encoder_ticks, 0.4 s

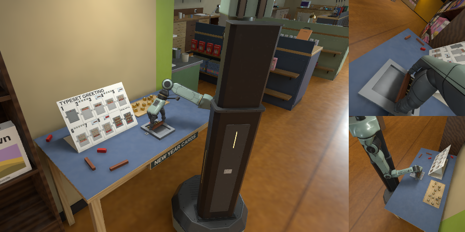R joints -67 -2 111 30 -91 -58, 128 400 46, 3 -4 -100, -65 76 -4, 67, tips 20 -2 149, 19 114 151, 8 54 76, -14 51 68. Torso joints 721. Base. Camera -1082 460 835, 85 -12 -51, -11 -99 4
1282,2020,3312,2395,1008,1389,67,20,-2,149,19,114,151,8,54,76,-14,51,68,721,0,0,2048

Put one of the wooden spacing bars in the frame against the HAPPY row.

1280,2020,3302,2394,1018,1387,52,19,12,151,19,105,153,8,54,76,-14,51,68,721,0,0,2048
